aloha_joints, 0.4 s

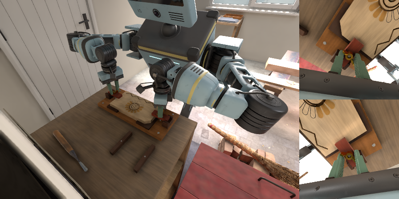R joints 128 49 -86 133 -81 93 15, 376 -179 74, 0 0 -100, 94 -34 0, 26. L joints 123 34 -81 128 96 -97 -150, 376 108 75, 0 0 -100, -90 -44 0, 26. Torso joints 321. Base. Camera 776 333 532, -62 -44 -64, -57 82 -2
[2.153, 0.594, -1.412, 2.235, 1.682, -1.698, -2.613, 0.24, 2.243, 0.847, -1.503, 2.323, -1.422, 1.631, 0.262, 0.23, 0.321, 0.000, 0.000, 0.000]

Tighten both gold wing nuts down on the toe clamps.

[2.176, 0.593, -1.418, 2.237, 1.699, -1.692, -2.486, 0.14, 2.246, 0.845, -1.482, 2.318, -1.407, 1.647, 0.111, 0.33, 0.319, 0.000, 0.000, 0.000]
